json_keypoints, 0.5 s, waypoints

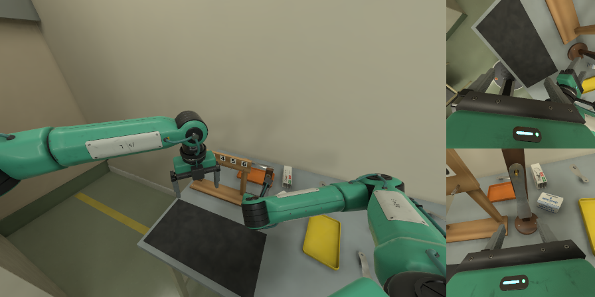R 504 -327 139, 60 -53 -60, -67 -74 -1, 69. L 496 -75 298, 0 0 -100, 0 -100 0, 110. Base. Camera 140 -32 675, 79 -28 -54, -34 -94 0
{"right": {"points": [432.1, -263.0, 211.1, 533.7, -293.7, 139.5, 474.1, -359.7, 138.6]}, "left": {"points": [496.3, -75.6, 418.3, 496.1, -140.4, 298.1, 496.0, -10.4, 298.4]}, "base": [0.0, 0.0, 0.000]}

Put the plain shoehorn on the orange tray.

{"right": {"points": [434.3, -259.5, 204.2, 536.4, -294.1, 135.2, 475.4, -358.7, 134.6]}, "left": {"points": [495.5, -76.0, 418.6, 495.4, -140.9, 298.6, 495.4, -10.9, 298.7]}, "base": [0.0, -0.1, 0.000]}
